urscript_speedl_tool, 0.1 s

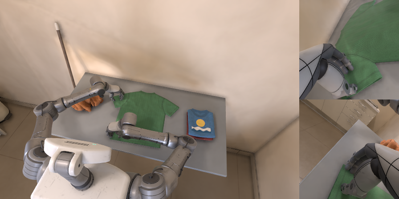R -211 1087 547, 0 100 0, -98 0 19, 34, tips 14 25 134, 25 76 135, 6 75 135, -11 77 131. L -230 1086 853, 1 100 0, -93 1 -36, 34, tips 14 -25 134, 25 -76 136, 6 -76 135, -11 -77 131. Base. Camera 1104, 1 79 62, 100 -1 0

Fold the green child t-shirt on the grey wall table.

speedl(in_tool([0.000, 0.000, 0.000, 0.00, 0.00, 0.00]), a=5) # right
rq_move(169) # right
set_thumb([0.000, 0.000, 0.000]) # right
set_index([0.000, 0.000, 0.000]) # right
set_middle([0.000, 0.011, 0.004]) # right
set_ring([0.000, 0.000, 0.000]) # right
speedl(in_tool([-0.003, 0.002, 0.017, 0.00, 0.00, 0.00]), a=5) # left
rq_move(171) # left
set_thumb([0.000, 0.000, 0.000]) # left
set_index([0.000, 0.000, 0.000]) # left
set_middle([0.000, 0.000, 0.000]) # left
set_ring([0.000, 0.000, 0.000]) # left
set_base([0.000, 0.000, 0.00])
